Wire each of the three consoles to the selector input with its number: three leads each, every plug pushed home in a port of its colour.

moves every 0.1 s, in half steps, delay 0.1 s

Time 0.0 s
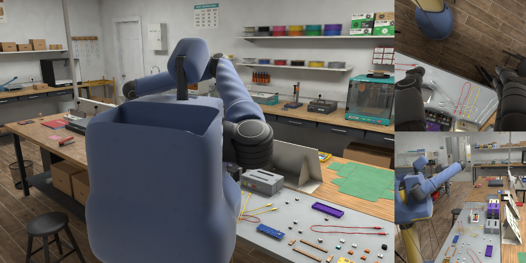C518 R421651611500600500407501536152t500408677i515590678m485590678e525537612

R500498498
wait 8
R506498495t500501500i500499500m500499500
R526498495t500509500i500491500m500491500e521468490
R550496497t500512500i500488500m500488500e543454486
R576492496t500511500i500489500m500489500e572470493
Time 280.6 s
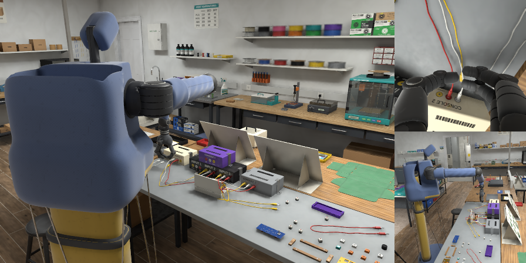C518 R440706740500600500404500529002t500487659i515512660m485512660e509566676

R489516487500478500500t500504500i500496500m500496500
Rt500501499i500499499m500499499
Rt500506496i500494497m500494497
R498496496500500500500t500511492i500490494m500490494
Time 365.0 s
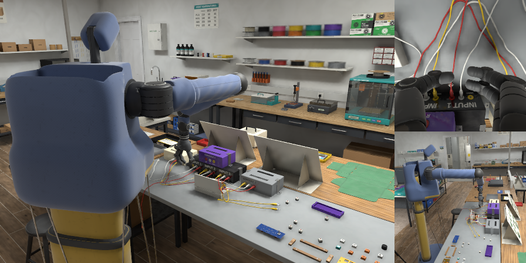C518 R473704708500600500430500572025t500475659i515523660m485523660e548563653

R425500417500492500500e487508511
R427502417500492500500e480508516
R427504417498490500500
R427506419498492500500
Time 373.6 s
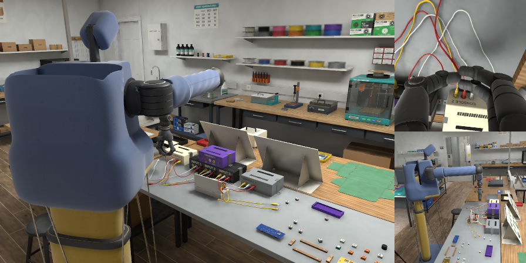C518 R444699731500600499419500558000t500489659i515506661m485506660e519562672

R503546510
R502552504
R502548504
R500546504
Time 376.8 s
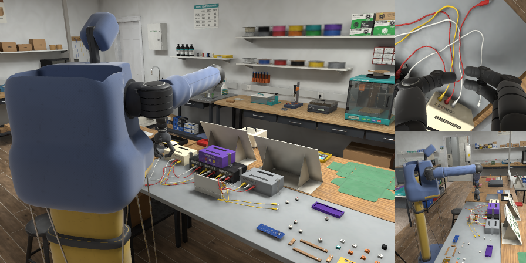C518 R441695718500600500400500506014t500481658i515517660m485518660e520553671

R499516446500426500500e508484495
R499518448500424500500e504488498
R497520446500424500500e506506497
R497520446500422500500e517530492
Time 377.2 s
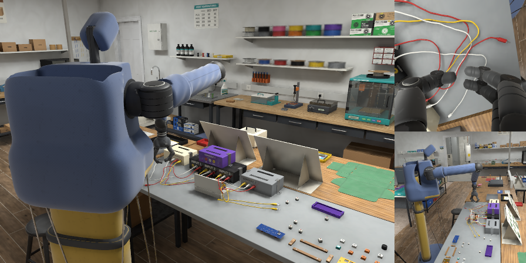C518 R441699707500600501413500450014t500481659i515517660m485518660e522550670

R499524446500422500500
R501522448500424500500e515528492
R499522448500424498500e519530492
R499526446500424498500
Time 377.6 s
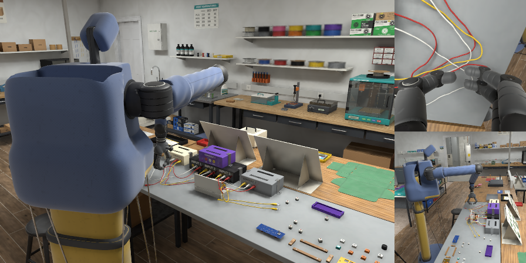C518 R441705695500600500456500410014t500481659i515517660m485518660e525556668

R499528446500424500500e515536492
R497528446500428500500e521542490
R499526454500446500500e514530495
R499520466500464500500
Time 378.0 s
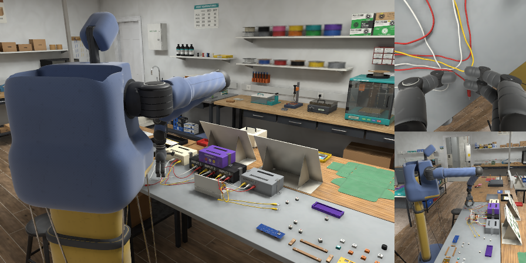C518 R441711684500600500506500400014t500481659i515517660m485518660e528562667

R498512480
R497504492500496500500
hold
hold
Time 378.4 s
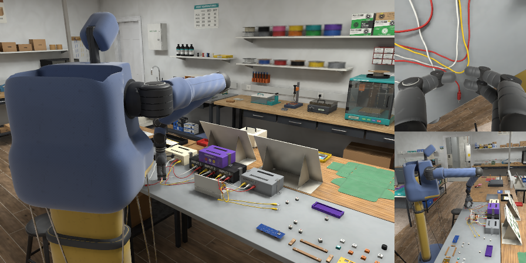C518 R441713682500600500514500401014t500481659i515517660m485518660e528564667

R475506494
R451514491
R435522489500498498500
R429524489
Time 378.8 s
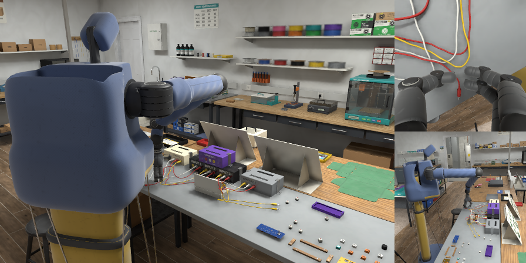C518 R433716681500600500515500401014t500481659i515517660m485518660e520568671

R435528489500498500500
R447530489e454528519
R469528493e471522511
R490522497e490524501
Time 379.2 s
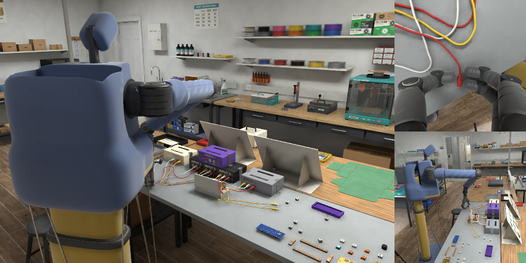C518 R422723679500600500515500401014t500481659i515517660m485518660e510574675

R498512496
hold
R498502498
hold
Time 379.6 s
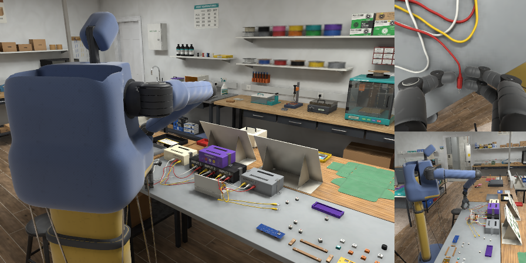C518 R422725679500600500515500401014t500481658i515517660m485518660e510576675

Ri500501501
hold
R498500498t500504501i500497501m500496501
Rt500505500i500496500
Ri500495500m500495500
Rt500504500i500495500m500495500
Rt500498500i500495500m500499500
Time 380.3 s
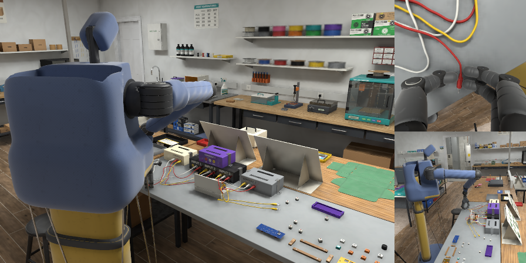C518 R422725679500600500516500401006t500485658i515513660m485514660e510576675

Rt500498500i500495500m500501500
Ri500495500
Ri500495500
Ri500495500
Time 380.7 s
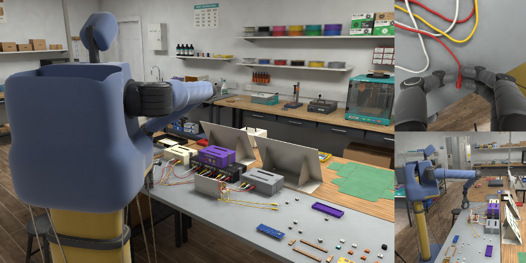C518 R422725679500600500515500401005t500483658i515508660m485514660e510576675

Ri500495500
Rt500501500i500500499m500499500
Rt500504499i500499499m500498499
Rm500497499
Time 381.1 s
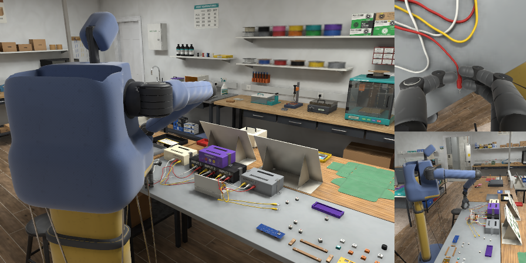C518 R422725679500600500515500401004t500483658i515506660m485514660e510576675

R498494498
R498488498
R498482498
R498478498t500502499m500498499
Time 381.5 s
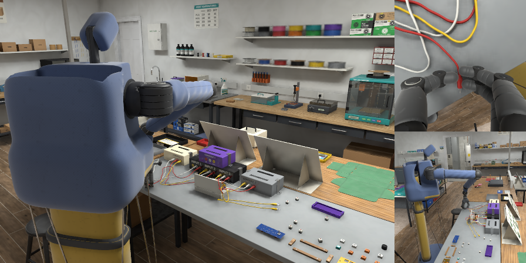C518 R422723679500600500515500401003t500485658i515506660m485514660e510574675

R498478498
R498480498
R498486500
hold
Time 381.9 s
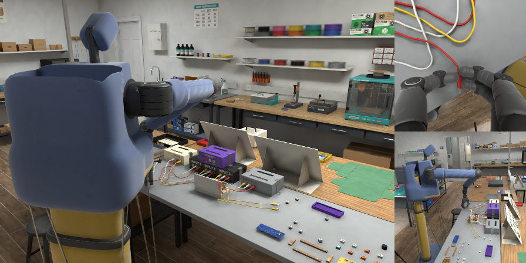C518 R422719679500600500516500401003t500485658i515506660m485514660e511572675

R498498498
hold
hold
hold
R503486494500502500500
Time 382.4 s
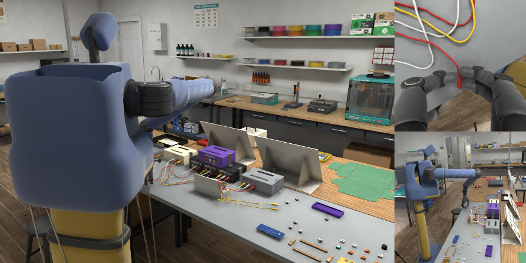C518 R422719679500600500515500401003t500485658i515506660m485514660e511572675

R509472487500506500500
R516458482500514500500
R522448478500522500500e535468484
R527434473500532500500e544456481
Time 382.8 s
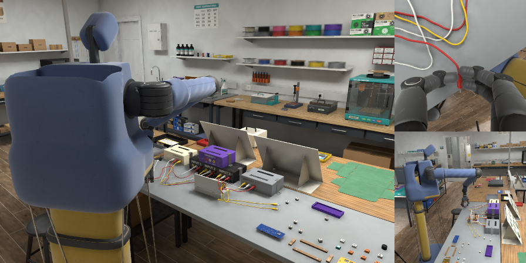C518 R425712676499600500508500400003t500485658i515506660m485514660e517566673

R533424469498542500500
R535420468498548500500
R537420470498550500500m500497499
R537420472498550500500t500503499e553446465
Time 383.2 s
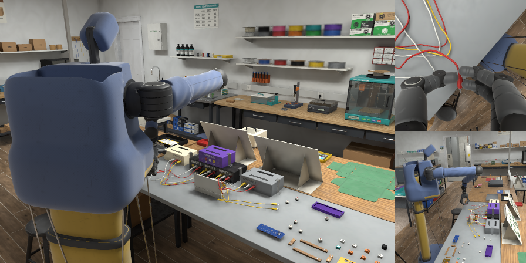C518 R433696670499600501475500403003t500485658i515506660m485514660e529556666

R539420472498550500500i500498499
R540420474500550500500
R542422476498550498500
R546422481498550498500
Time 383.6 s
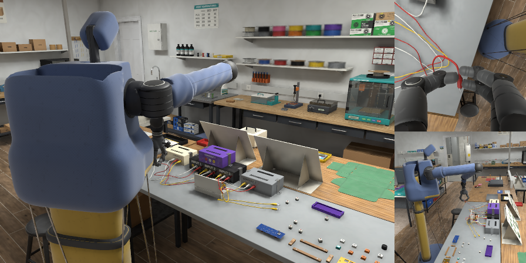C518 R442679664498600502441500419003t500485658i515506660m485514660e541544657

R549426485498550500500e558448440
R556430492500550500500
R562438502500550500500
R570458519498550500500
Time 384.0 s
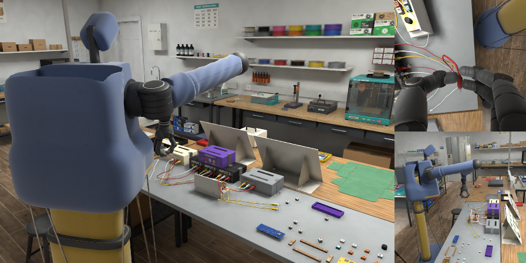C518 R454663662498600502415500448003t500485658i515506660m485514660e554534643

R572482537498550498500
R567508549500550498500e540510458
R560526554500550498500e531524471
R552540557500550498500e522534484
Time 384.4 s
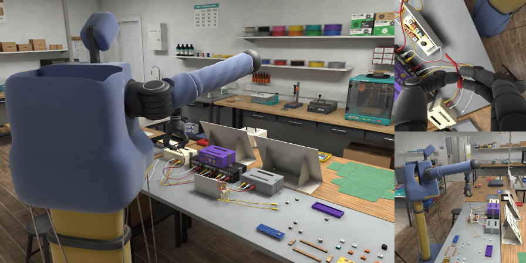C518 R470662671499600502401499484003t500485658i515506660m485514660e563536633

R548548555502550500500e517538488
R544552554502550500500e512538495
R541556552502550498500
R539560550504550498500
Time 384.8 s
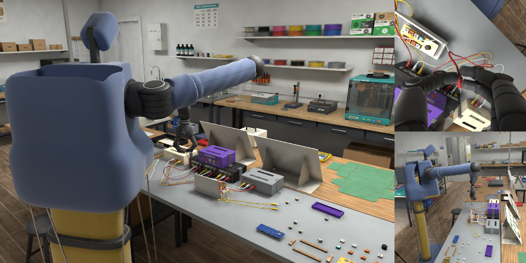C518 R481673683500600501403499522003t500485658i515506660m485514660e565544633

R537564547504550498500
R537564547504548498500
R537560549504546500500e499542506
R537552547502540500500
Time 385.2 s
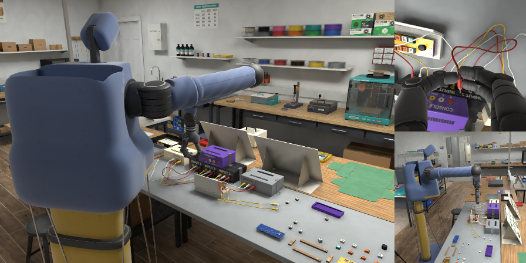C518 R490688695502600502418500557003t500485658i515506660m485514660e565554635

R534542543502530498500
R530530537504518498500
R525522530504510500500
R518512520502504500500
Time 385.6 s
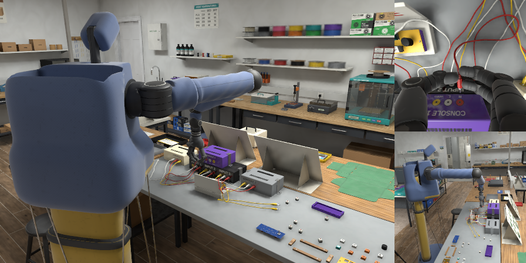C518 R498697704503600502431500572003t500485658i515506660m485514660e564559636

R511506513t500502499
hold
R498498500
hold
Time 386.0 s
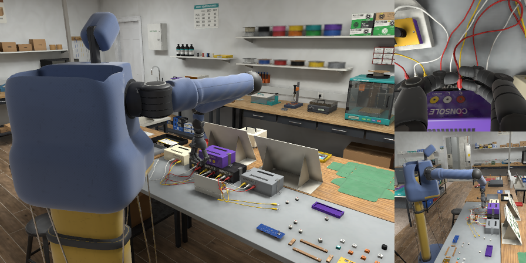C518 R500699707502600502432500573003t500485658i515506660m485514660e564560636

hold
R505496506498500502500
R509494511
R509494511498500502500e498496502
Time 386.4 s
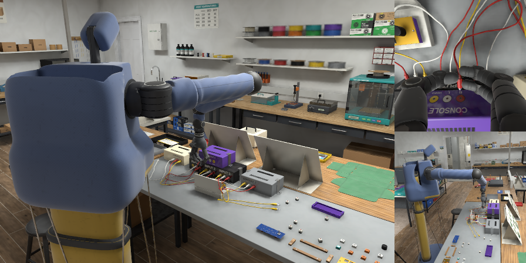C518 R502698708502600502432500573003t500485658i515506660m485514660e564560636

R507496507
R505496508
R503496506
R502496504
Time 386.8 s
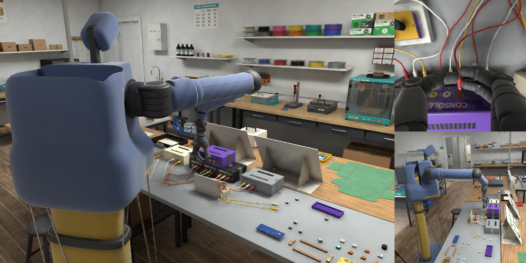C518 R503698710501600501432500573003t500485658i515506660m485514660e564559637

R502498504
hold
hold
hold
R500496500t500505498i500496498m500495498
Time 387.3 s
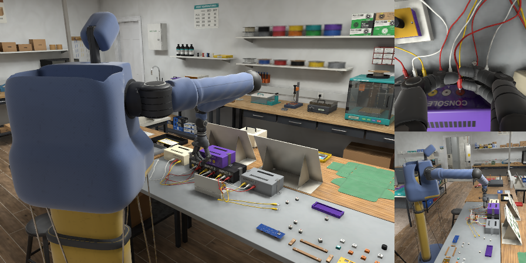C518 R504698711501600501432500573003t500485658i515506660m485514660e564559637

Rt500509495i500493496m500492496
R500496502t500514492i500489494m500488494
R502498504t500516490i500487492m500485492
R505498506t500516490
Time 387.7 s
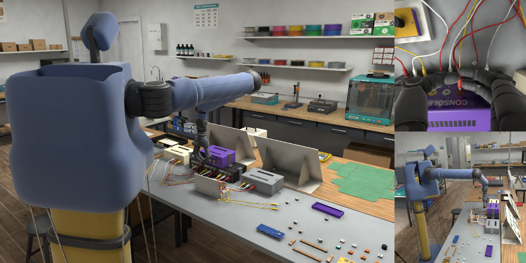C518 R504698711501600501431500573000t500487658i515505659m485514660e563559637

R507498509i500488492m500485492
R507498509
R509496511
R509496511
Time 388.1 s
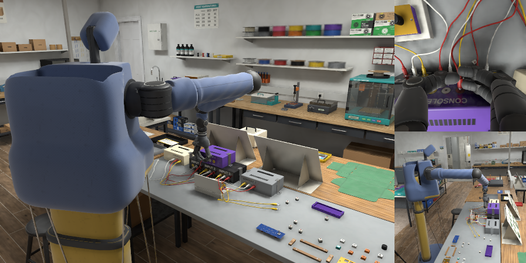C518 R505698712501600501431500573000t500487657i515504659m485514660e563560637

hold
R505498508
R502498504
R502496502
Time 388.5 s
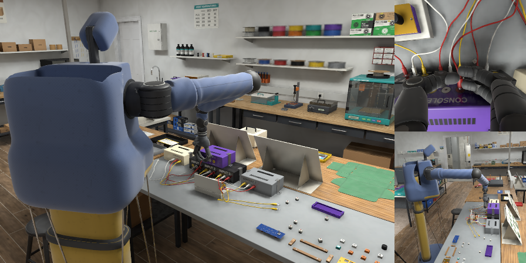C518 R505698712501600501431500573000t500487657i515504659m485514660e563560637

R500496502
hold
hold
R502498502
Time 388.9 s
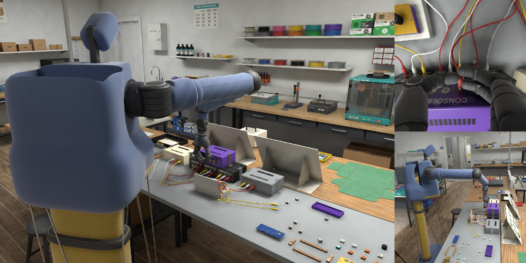C518 R505698712501600501431500573000t500487657i515504659m485513660e563560637

R504500504
R509500507
R511498511
hold
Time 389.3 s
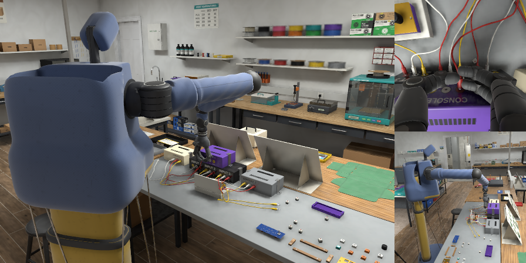C518 R506698713501600501431500573000t500488657i515504659m485514660e563560637

hold
R502498502
R500498500
R498498498
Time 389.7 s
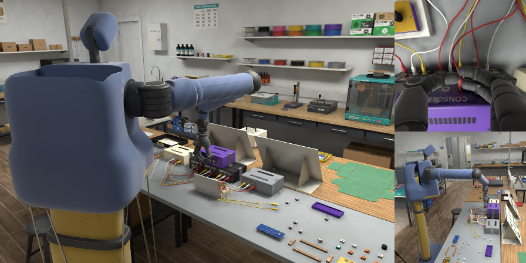C518 R506698713501600502431500572000t500488657i515504659m485514660e563560637

R498498496
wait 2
Rt500513492i500490493m500486493
Rt500506496i500499497m500493496
Rt500497500i500510500m500501499
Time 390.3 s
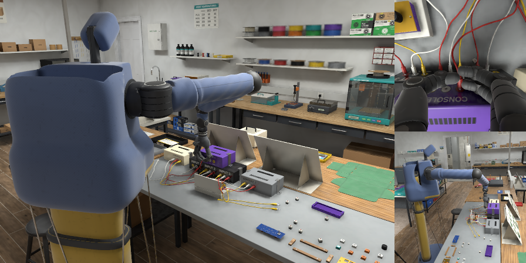C518 R506698712501600501431500573000t500487657i515505660m485514660e564560637

Rt500493501i500513500m500504500
Rt500493501i500512500m500504500
Rt500494501i500507501
Rt500498501
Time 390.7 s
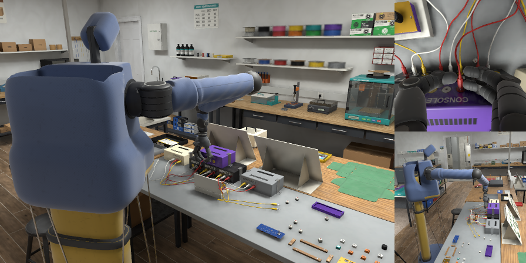C518 R506699712501600501431500573015t500481658i515518660m485518660e564560637

Rm500502500
R494488497t500501500i500499500
R489472491
R480462478m500499500e505478493
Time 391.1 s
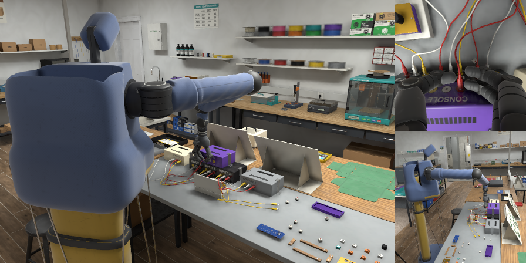C518 R505696712501600501431500573015t500480659i515518660m485519660e564559636

R466458461498500500500
R462458458
R464468461
R473478475498500502500
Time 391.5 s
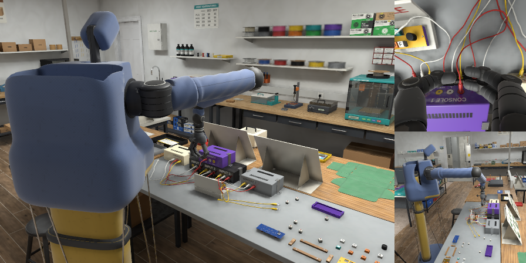C518 R498688703501600501431500573014t500481659i515517660m485518660e566554634

R487490487
R496496496
hold
hold
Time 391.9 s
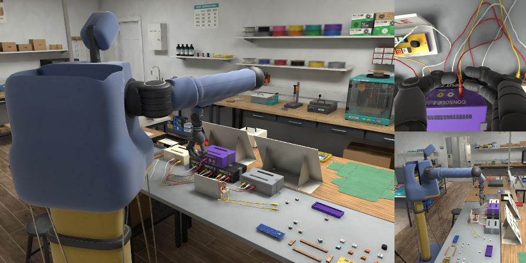C518 R497687702500600500431500573014t500481659i515517660m485518660e566554634

R479496510500498500500
R456496525500494500500
R432506541500488498500e446504562
R417516553500484498500e429508575
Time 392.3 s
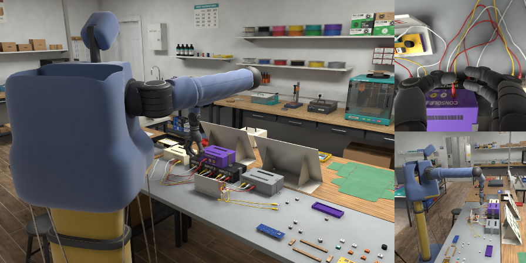C518 R488688708500600500428500569014t500481659i515517660m485518660e559554642

R407522558500480500500e425518574
R407524558500478500500e425520570
R409524555502478500500e422520566
R409522557502478500500e414522565
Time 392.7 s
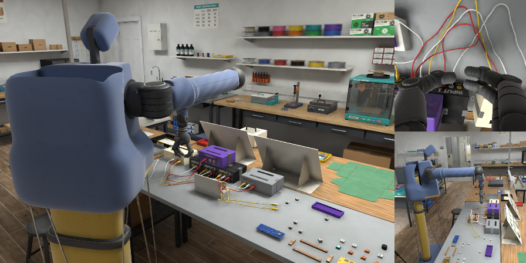C518 R468694721500600499418500557014t500481659i515517660m485518660e541557658

R409530555502478500500e414528561
R407528558502478500500
R409528557502478500500
R409530557502478500500e402530548
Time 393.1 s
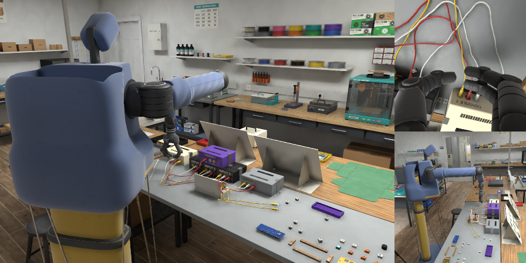C518 R449701734500600499409501542014t500481659i515517660m485518660e520563671

R409530555502478500500e398528544
R409530555502480500500e395528539
R411532555504480502500e395530537
R417532553502482502500e398536528
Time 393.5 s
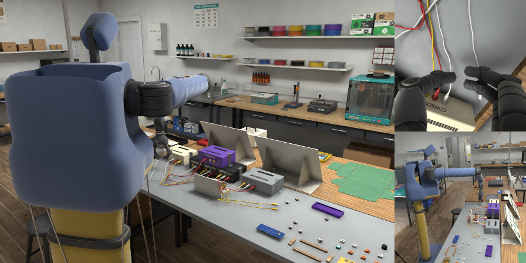C518 R429709747500600499404500527014t500481659i515517660m485518660e497569680

R434524543502488500500
R452522527504492500500
R475508513
R494500503502500500500
